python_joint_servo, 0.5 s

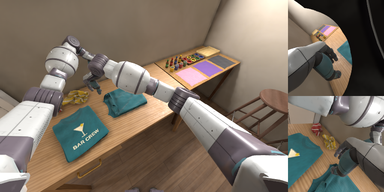R joints 66 1 -68 88 45 -72 19, 606 326 1037, 0 0 -100, 55 84 0, 44, tips 21 26 153, 30 90 154, 6 90 154. L joints 66 29 -22 48 71 -94 -75, 828 366 1027, 0 0 -100, -25 97 0, 43, tips 21 -26 153, 30 -90 155, 6 -90 154. Torso joints 568. Base. Head 0 49. Camera 106 0 1546, 66 0 -75, 0 -100 0
right.servo_j([1.159, 0.020, -1.187, 1.530, 0.792, -1.255, 0.326])
right.gripper.move(0.044)
right.move_thumb(0.021, 0.026, 0.153)
right.move_index(0.030, 0.090, 0.154)
right.move_middle(0.006, 0.090, 0.154)
left.servo_j([1.144, 0.499, -0.388, 0.832, 1.234, -1.638, -1.308])
left.gripper.move(0.043)
left.move_thumb(0.021, -0.026, 0.153)
left.move_index(0.030, -0.090, 0.155)
left.move_middle(0.006, -0.090, 0.154)
torso.move(0.568)
base.move(0.000, 0.000, 0.000)
head.move(0.001, 0.848)

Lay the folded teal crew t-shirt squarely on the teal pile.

right.servo_j([1.110, 0.124, -1.165, 1.663, 0.652, -1.346, 0.550])
right.move_thumb(0.022, 0.026, 0.153)
left.servo_j([1.125, 0.457, -0.395, 0.863, 1.202, -1.582, -1.226])
